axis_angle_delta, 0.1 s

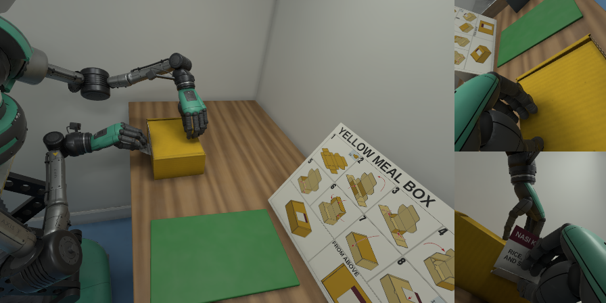R 400 73 865, 82 -6 -57, 57 -5 82, 12, tips 15 34 124, 21 61 126, 4 61 125, -12 61 121, -28 62 109. L 551 68 896, 2 -6 -100, -9 99 -7, 30, tips 11 -25 124, 21 -69 125, 4 -70 125, -13 -70 122, -27 -72 110. Base. Camera 337 -627 1350, 39 72 -58, 91 -38 13

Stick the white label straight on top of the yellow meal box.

right position: 0.3 0.0 -0.2; rotation: -0.51 0.79 -0.34 0.3; gripper: 1.8; thumb: 0.0 -0.6 0.2; index: 0.0 0.0 0.0; middle: 0.0 0.1 0.0; ring: 0.0 0.1 0.0; little: 0.1 0.2 0.0
left position: 0.1 0.1 -1.3; rotation: -0.50 0.86 -0.03 0.8; gripper: 3.7; thumb: 0.6 0.7 0.1; index: 0.0 0.0 0.0; ring: 0.0 0.0 0.0; little: 0.0 0.0 0.0
